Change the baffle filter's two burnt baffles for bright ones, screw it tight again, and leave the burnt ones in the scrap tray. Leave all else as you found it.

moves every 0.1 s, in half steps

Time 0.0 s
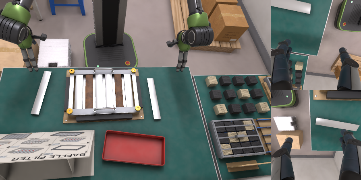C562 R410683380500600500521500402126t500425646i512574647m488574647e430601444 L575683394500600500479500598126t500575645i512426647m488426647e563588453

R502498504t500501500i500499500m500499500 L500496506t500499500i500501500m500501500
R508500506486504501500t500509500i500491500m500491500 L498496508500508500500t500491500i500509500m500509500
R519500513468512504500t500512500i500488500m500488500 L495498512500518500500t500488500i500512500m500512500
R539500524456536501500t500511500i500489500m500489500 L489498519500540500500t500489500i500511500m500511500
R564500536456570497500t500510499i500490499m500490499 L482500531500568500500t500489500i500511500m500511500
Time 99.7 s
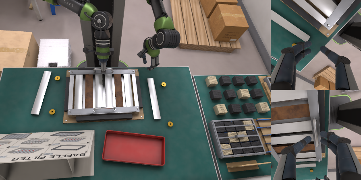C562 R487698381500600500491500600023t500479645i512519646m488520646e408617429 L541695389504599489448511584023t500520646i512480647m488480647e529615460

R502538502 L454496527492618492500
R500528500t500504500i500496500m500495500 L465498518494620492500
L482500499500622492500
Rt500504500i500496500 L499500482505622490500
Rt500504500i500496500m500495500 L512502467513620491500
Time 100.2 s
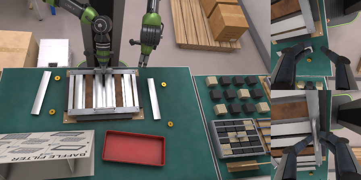C562 R487702381500600500490500600015t500483645i512516646m488515646e410618428 L536694390498599486530513595023t500520646i512480647m488480647e539614464

Rt500504500i500496500m500495500 L518500457519616489500
Rt500504500i500496500m500495500 L523502453521612489500
Rt500504500i500496500m500495500 L523500451519610489500
R500500502t500504500i500496500m500495500 L525500453512612493500
Rt500504500i500495500m500500499 L525500455506614494500
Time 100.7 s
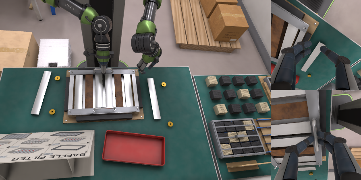C562 R487702381500600500490500600005t500488645i512511647m488510647e410618428 L541695380499600499589501546023t500520646i512480647m488480647e541616454

Rt500499500i500495500m500501499 L525502455502616498500
Rt500503499i500498499m500496499 L525502455500616498500
Rt500507497i500496498m500492498 L527500455498616500500
Rt500511495i500494496m500490497 L527500455498616500500
Rt500511495i500493497 L527500455498616500500
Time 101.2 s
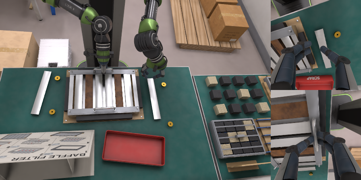C562 R487703381500600500490500600002t500489645i512509646m488509647e410618428 L546695371499600502594502466023t500520646i512480647m488480647e540616457

Ri500493497m500491497 L525502455496616500500
L523500455496612500500
Rm500491496 L522500457496604500500
Rt500506498i500493497 L520498463494588500500
Rm500495498 L518498471494568500500
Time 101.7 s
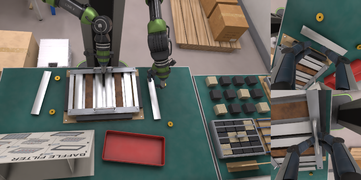C562 R487703381500600500490500600000t500495643i512505645m488504645e410618428 L550696362500600502548502412023t500520646i512480647m488480647e534615459

L513498483496542500500
Rm500495498
Ri500496499 L502500498498508500500
L500500500
hold
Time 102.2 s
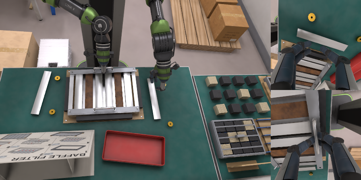C562 R487703381500600500490500600000t500495643i512505645m488504645e410618428 L552696361500600500535500406023t500520646i512480647m488480647e532615458

Rt500505498
Rm500494497
Ri500496498
R498496502i500495498m500494498 L498498502
hold
hold
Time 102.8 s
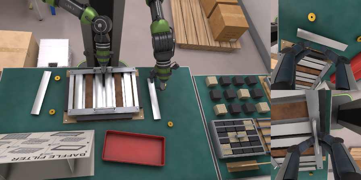C562 R487702381500600500490500600000t500495643i512505645m488503645e409618428 L551696361500600500535500407023t500520646i512480647m488480647e532615459

hold
R500496500 L500486500
R500492500 L498472500
R500484500 L494460498
R500474502 L482458493500502500500
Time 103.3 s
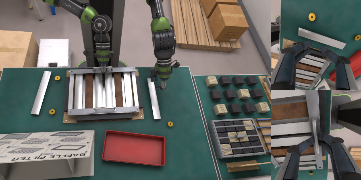C562 R487701381500600500490500600000t500495643i512505645m488503646e409617428 L551692360500600500535500406023t500520646i512480647m488480647e533615459

R500464502 L455470479500506500500
R498454502 L426486464500510500500
R492454500502504500500 L401500448500512500500
R482460495502510500500 L383506437500514502500
R453476485500528500500 L374508435500516502500
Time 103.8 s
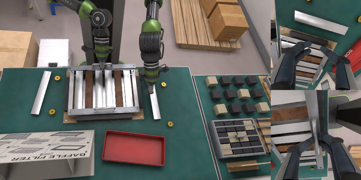C562 R485693380500600500494500600000t500495643i512504645m488503646e407617430 L534690351500600500528500404023t500520646i512480647m488480647e538617453

R421488475500548500500t500505499i500495498 L370508432500516502500
R388498468500566502500 L370510432500516500500
R370502463500578502500 L368510432500516500500
R360504460500584502500i500494497m500493497 L368508432500516502500
R358502458498586502500t500506497 L372508435500516502500
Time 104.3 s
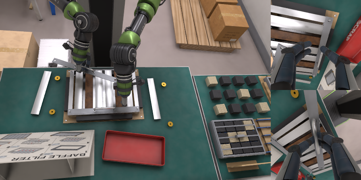C562 R462693373500600501541499591000t500495644i512504645m488503646e403615438 L508692337501600501517500402023t500520646i512480647m488480647e538619434

R356502458498586502500 L385506441500516502500
R356502458498588502500t500507496 L403506450500514502500
R356504460500588502500i500495498 L432504466
R356504460500588502500t500507497 L461500482
R356504460500588502500
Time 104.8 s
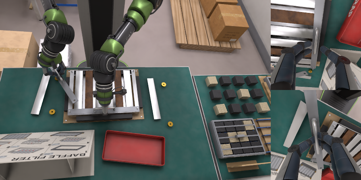C562 R433694364501600501586498551000t500496643i512504645m488503646e413614449 L492693328500600501510501401023t500520646i512480647m488480647e530618420

R356502458500588504500
R354502458500586504500
R354502458500586504500
R354502456500588502500
R356504456500586502500
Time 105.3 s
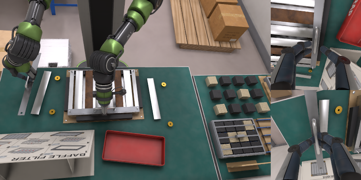C562 R404695355501600500600499493000t500496644i512504645m488503646e427618439 L492693328500600501510501401023t500520646i512480647m488480647e530618420

R372518463500576502500 L500500502
R396536470500562504500
R431562482500542504500
R463582490
R486584497500510502500
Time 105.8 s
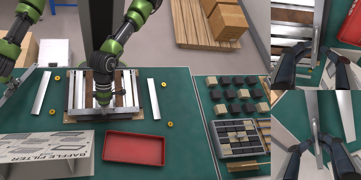C562 R387706350501600500591500459000t500496644i512504645m488503646e426619421 L491693328500600501510501401023t500520646i512480647m488480647e530618420

R498572500
R500548500
R502530502t500504498i500497499m500497498
Rt500499500i500500501m500501500
R502506502t500493502i500506501m500507501
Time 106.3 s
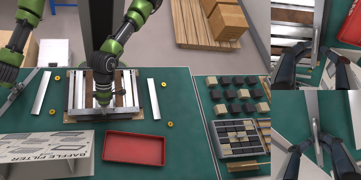C562 R386715349500600500591500458000t500495644i512505646m488504646e425619416 L491693328500600501510501401023t500520646i512480647m488480647e530618420

R502500502t500484502i500515501m500515501
Rt500484501i500516500m500516500
Rm500512500
Rt500494500i500506500
hold
hold
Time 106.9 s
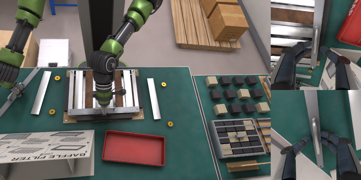C562 R387715349500600500591500458026t500478645i512521646m488521646e425619415 L492693328500600501510501401023t500520646i512480647m488480647e530618420

Rm500501500
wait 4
L502498502
hold
hold
R502484502 L502510502
R502466502 L502522502
R502440502 L502536502
R502418502 L502544502
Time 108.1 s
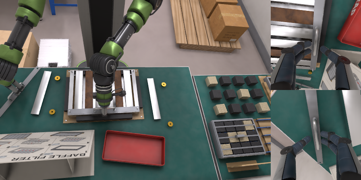C562 R387709349500600500591500458026t500478645i512521646m488521646e425619418 L492697328500600501510501401023t500520646i512480647m488480647e530618419

R502410502500502500500 L502540502
R506414502500506500500t500496500i500505500m500504500 L500530502t500495500i500505500m500504500
R516436501500526500500t500490500i500510500m500510500 L500518502i500506500m500505500
R528462502502548500500 Lt500495500m500505500
R542482500502576498500i500507500 L502502502t500494500i500506500m500505500
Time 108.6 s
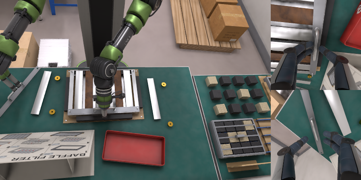C562 R389696349500600500583500444043t500469646i512529646m488529647e427619421 L492702328500600501510501401014t500516646i512485647m488484647e529618417

R552492499500596498500 Lt500495500i500506500m500505500
R558496501492604498500 Lt500495500i500506500m500505500
R560496501482606497500 Lt500494500i500503500m500505500
R562498506474610497500 Lt500494500i500500499m500506500
R562498506470614494500 Lt500497499i500504498m500502499
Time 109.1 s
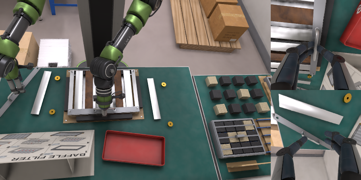C562 R400696349499600491532492406046t500468645i512531646m488531647e426619419 L492702328500600501510501401004t500510647i512489648m488489647e529618417

R562498506476620491500 Lt500494496i500508497m500505497
R562498504485624485500 Lt500490494i500511496m500508495
R562498500499626482500 Lm500509496
R562500500511624479500 Lt500490495
R562500498521618479500
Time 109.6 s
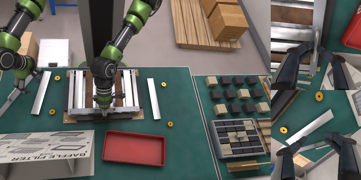C562 R413696349494599487442486419046t500468645i512531646m488531647e427619424 L492703328500600501510501401000t500506643i512493646m488492645e529618417

R562498498525612479500 Lt500491496
R562498500521608483500 Lt500496498
R560498499511606489500
R552498503504592492500 Lt500496499i500505498
R540498502500572496500
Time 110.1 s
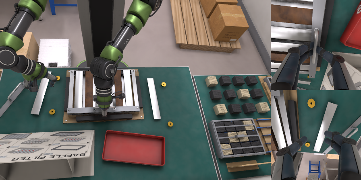C562 R425696348499600500403499476046t500468645i512531646m488531647e428619425 L492702328500600501510501401000t500504643i512495645m488494645e529618417

R526498501500544496500
R514498501498522498500 Li500505498
Lt500495498
Lm500504498
Li500506498
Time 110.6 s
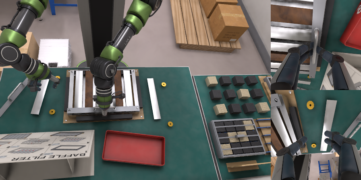C562 R427695348500600500400500490046t500468645i512531646m488531647e428619429 L492703328500600501510501401000t500504643i512495645m488494645e529618417

Lm500505498
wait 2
L500496502
hold
L500496502
hold
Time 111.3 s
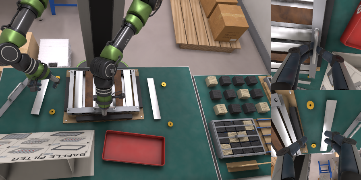C562 R427695348500600500400500490046t500468645i512531646m488531647e428619429 L492702328500600501510501401000t500504643i512495646m488495645e529618417

hold
L502494502
L502492502
L500482502
L500474502
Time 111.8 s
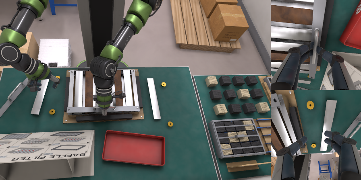C562 R427695348500600500400500490046t500468645i512531646m488531647e428619429 L492701328500600501510501401000t500504643i512495646m488495645e529618418

L500460502i500506497
L502450504
L510452503500496500500
L526462501500490500500
L560478499500474500500
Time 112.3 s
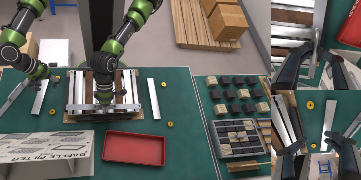C562 R427695348500600500400500490046t500468645i512531646m488531647e428619429 L493693328500600501512501401000t500504643i512496645m488495645e531618420

L596492497500456500500
L628500495500442500500
L645502494500434500500
L655502495500430498500
L656504497500428498500
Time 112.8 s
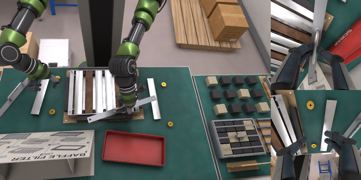C562 R427695348500600500400500490046t500468645i512531646m488531647e428619429 L517693327499600501548501412000t500504643i512496645m488495645e534619423

L657502495500428498500
L657504495500428498500
L657502495500428498500
L656504497500428498500
L657502495500428498500
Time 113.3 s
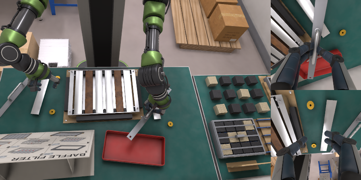C562 R427695348500600500400500490046t500468645i512531646m488531647e428619429 L549694326498600500584502446000t500504643i512496645m488495645e536619419

L657502495500428498500
L659502495500428496500
L655506495500428496500
L640516496500436498500
L618532497500446498500
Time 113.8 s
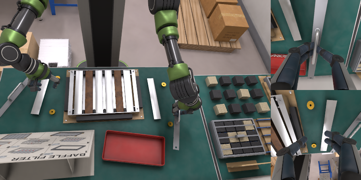C562 R427695348500600500400500490046t500468645i512531646m488531647e428619429 L580696325499600500600501493000t500504643i512496645m488495645e543616407

L580558499500464498500
L546582501500478498500
L520586501
L506576502
L500552502
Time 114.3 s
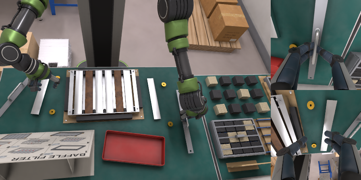C562 R427695348500600500400500490046t500468645i512531646m488531647e428619429 L590710324499600500599501510000t500504643i512496645m488495645e550610392

L498532502t500496498i500504498m500503499
L498514502t500499500i500501500m500501500
Lt500501500i500499500m500499500
Lt500508501i500492501m500492501
Lt500516501i500485500m500485501
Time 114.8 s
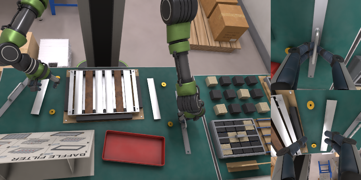C562 R427695348500600500400500490046t500468645i512531646m488531647e428619429 L590715324499600500599501510000t500506644i512494646m488493645e551607388

Lt500516502i500485501
hold
hold
Lt500502500
hold
Lt500501500
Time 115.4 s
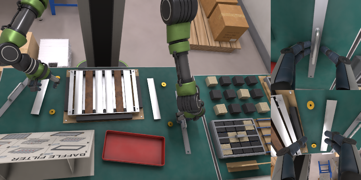C562 R427695348500600500400500490046t500468645i512531646m488531647e428619429 L590715324499600500599501510025t500522645i512479646m488480646e551607388

L500484502
L500466502m500499500
L500440502
L500420502
L498420504
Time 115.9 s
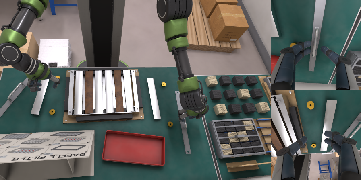C562 R427695348500600500400500490046t500468645i512531646m488531647e428619429 L591706324500600499599500510026t500522645i512479646m488479646e549611395

L498434504
L498460502
hold
L500492500
R500500502
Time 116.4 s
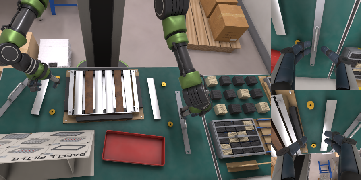C562 R427695348500600500400500490046t500468645i512531646m488531647e428619429 L590700324500600500599501510026t500522645i512479646m488479646e547613399

hold
hold
Lt500503501i500497501m500497501
Lt500515504i500484504m500485504
Lt500534504i500466504m500466504
Lt500545500i500458501m500456501
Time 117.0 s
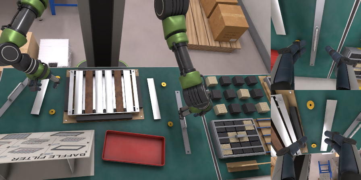C562 R427695348500600500400500490046t500468645i512531646m488531647e428619429 L590700324499600500599501510068t500543650i512458651m488458651e547613399

Lt500538497i500460496m500461497
Lt500524495i500475495
hold
hold
Lm500498499
L494498502500492500500t500492500i500508500m500507499
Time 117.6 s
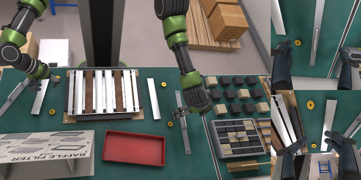C562 R427695348500600500400500490046t500468645i512531646m488531647e428619429 L590700324499600500599501510126t500575645i512427647m488427647e547613399

L482498503500478500500t500488500i500512500m500511499
L464496504500452500500t500488500i500512500m500511500
L442496507500422500500t500489500i500511500m500511500
L425494508500398500500t500489500i500511500m500512500
L413494509502386500500t500489500i500511500m500511500
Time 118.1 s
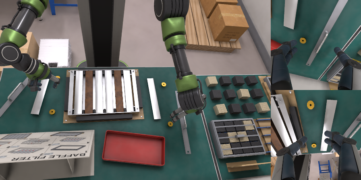C562 R427695348500600500400500490046t500468645i512531646m488531647e428619429 L582699325499600499589501546098t500558646i512443647m488443647e546611395

L409494511502378500500t500489500i500511500m500511500
L405494519502376500500t500489498i500511497m500512497
L396496530500376502500t500489494i500511493m500512494
L389498546494376504500t500488489i500512488m500512488
L380500559490374505500t500487485i500512486m500512486
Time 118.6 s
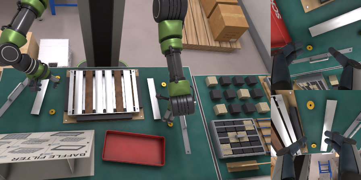C562 R427696348500600500400500490046t500468645i512531646m488531647e428619429 L562699328501600497523503597062t500541641i512462641m488462641e544610392

L376500567492372506500t500489489i500511490m500510490
L372500569498372508500t500499500i500499500m500499500
L372500569508374508500t500498499i500501499m500501499
L372502569512376509500t500498498i500502498m500502498
L372502569510376509500t500498496i500503497m500503497
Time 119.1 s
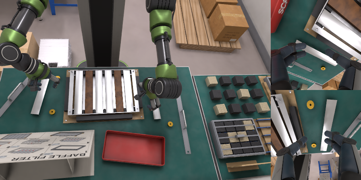C562 R427695349500600500400500490046t500468645i512531646m488531647e428619429 L537699341503600497440504580045t500531632i512470632m488469632e539617411

L372502569506374508500t500498498i500502499m500502499
L370502571502374506500t500498499m500501499
L380504565500384506500t500495498i500503499m500503499
L397512558500400508500t500499499i500501499m500502499
L427520542497426510500t500496499i500504499m500504499
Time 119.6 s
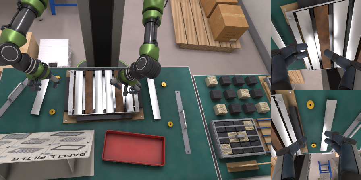C562 R427695349500600500400500490046t500468645i512531646m488531647e428619429 L513701353502600501401502510038t500527628i512473630m488473630e537619433

L457524524497454510500t500501501i500500501m500500501
L481522511
Lm500499501
hold
hold
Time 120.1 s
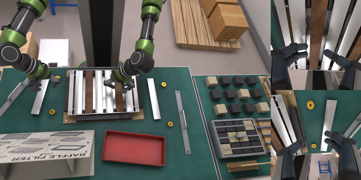C562 R427696348500600500400500490046t500468645i512531646m488531647e428619429 L507704356498600500400498490038t500528629i512473631m488473631e538619438

hold
hold
hold
L500500500
L498500498500500502500
